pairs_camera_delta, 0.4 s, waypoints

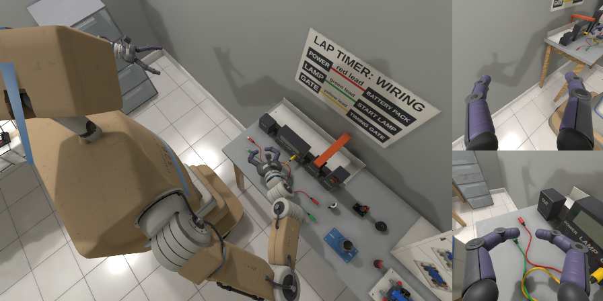R 144 -5 895, -16 -64 75, 97 -24 0, 23, tips 0 -20 130, 0 20 131. L -305 -409 974, 94 8 32, 6 92 -40, 126, tips 0 75 146, 0 -74 147. Base. Camera 917, -9 -37 -92

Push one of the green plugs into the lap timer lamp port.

R: position x=-26 y=-5 z=+25 rotation rx=-1.7 ry=-6.6 rz=-16.1 thumb thumb_x=+0 thumb_y=+0 thumb_z=+0 index index_x=+0 index_y=+0 index_z=+0 | L: position x=+0 y=+0 z=+0 | base forward=+0 left=+0 turn_left=+0.0
